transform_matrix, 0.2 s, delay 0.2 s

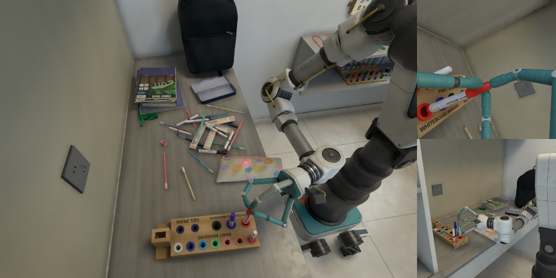R 512 91 157, 96 28 -3, 25 -78 57, 13, tips 0 -13 167, 11 6 167, -12 6 167. Base. Camera 622 250 697, -12 -60 -79, -97 23 -3
matrix: -0.132 0.249 0.959 0.512 0.553 -0.785 0.280 0.091 0.823 0.567 -0.034 0.157; gripper: 0.013; thumb: 0.000 -0.013 0.167; index: 0.011 0.006 0.167; middle: -0.012 0.006 0.167
base: 0.000 0.000 0.000

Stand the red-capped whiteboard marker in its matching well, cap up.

matrix: -0.132 0.249 0.959 0.509 0.553 -0.785 0.280 0.090 0.823 0.568 -0.034 0.153; gripper: 0.010; thumb: 0.000 -0.011 0.166; index: 0.011 0.005 0.167; middle: -0.010 0.004 0.166
